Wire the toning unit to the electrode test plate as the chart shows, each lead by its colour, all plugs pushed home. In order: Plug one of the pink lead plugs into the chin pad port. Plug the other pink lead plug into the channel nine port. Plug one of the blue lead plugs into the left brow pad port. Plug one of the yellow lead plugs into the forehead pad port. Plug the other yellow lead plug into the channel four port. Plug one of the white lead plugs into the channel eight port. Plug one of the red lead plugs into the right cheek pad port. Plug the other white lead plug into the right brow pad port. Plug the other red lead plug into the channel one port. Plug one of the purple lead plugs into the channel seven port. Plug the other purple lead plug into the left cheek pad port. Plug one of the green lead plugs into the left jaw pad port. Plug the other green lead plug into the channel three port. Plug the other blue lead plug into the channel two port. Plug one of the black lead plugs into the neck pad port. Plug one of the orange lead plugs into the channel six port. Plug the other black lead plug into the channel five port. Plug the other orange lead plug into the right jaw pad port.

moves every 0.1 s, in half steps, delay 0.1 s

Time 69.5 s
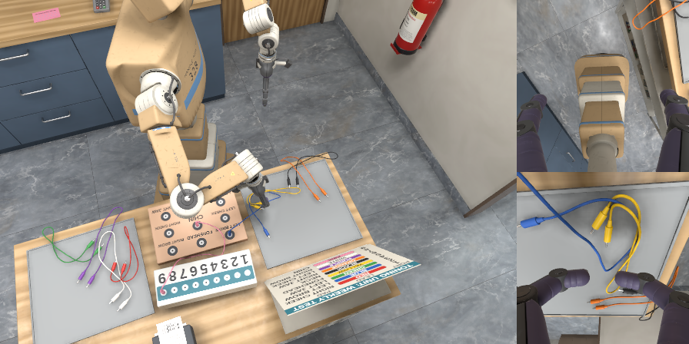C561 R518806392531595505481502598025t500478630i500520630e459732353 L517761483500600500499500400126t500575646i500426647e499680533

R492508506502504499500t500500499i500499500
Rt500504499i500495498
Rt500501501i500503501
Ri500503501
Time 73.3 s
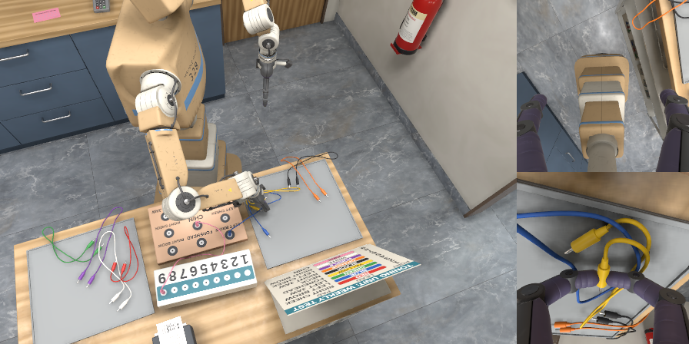C561 R517822395530594518454498589005t500488629i500510630e454736353 L518761483500600500499500400126t500575646i500426647e499680533

R490444500545570489500t500510494i500485491
R487446499551570490500t500511493i500483489
R479448497554566490500t500513492i500481488
R472452497557564491500t500514491i500479486
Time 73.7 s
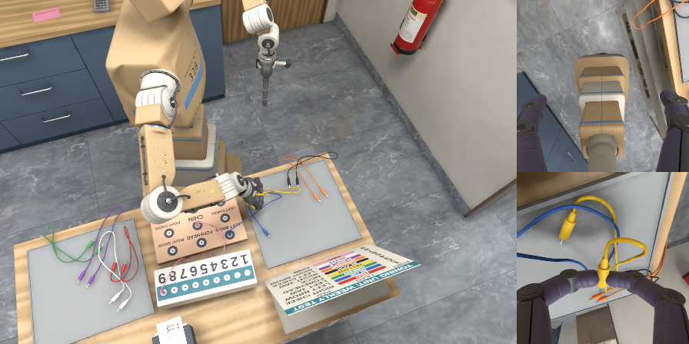C561 R516810395548584526500470595005t500488629i500510630e443724347 L517761483500600500499500400126t500575646i500426647e499680533

R461458495562564492500
R450466490563560493500
R441476487566558494500
R436486488567554496500
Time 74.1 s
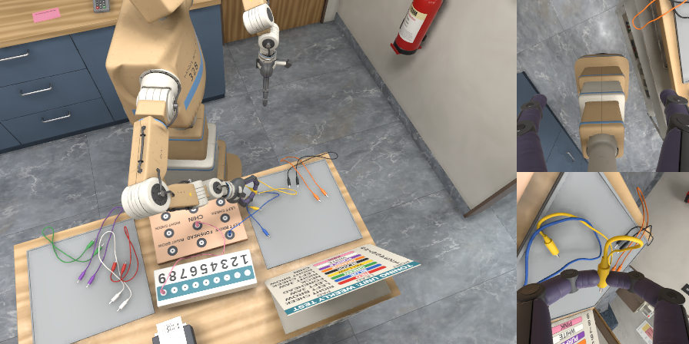C561 R509801394566568533537433564005t500489629i500510630e438709345 L518761483500600500499500400126t500575646i500426647e499680533

R432494485570552496500
R428500486571550498500
R424502484572548499500
R422502481573546501500
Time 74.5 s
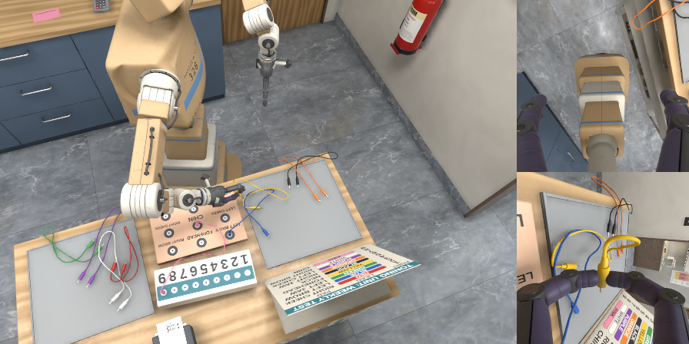C561 R495799390580549535551414505005t500489629i500510630e435714345 L518761483500600500499500400126t500575646i500426647e499680533

R424502474570542501500
R429500466567538503500
R441500463560532503500e448538516
R456500460550526502500e436522517
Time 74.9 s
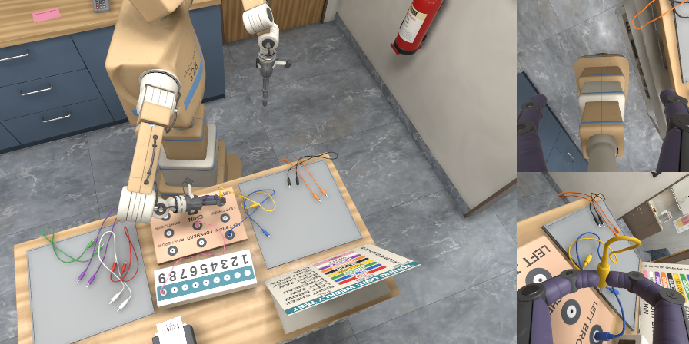C561 R479799384589534530545429446005t500489629i500510630e427726348 L517761483500600500499500400126t500575646i500426647e499680533

R460500455543524502500e432510517
R462500448544526504500e436508519
R461500425552530506500e432508524
R462504408558534507500e423514533
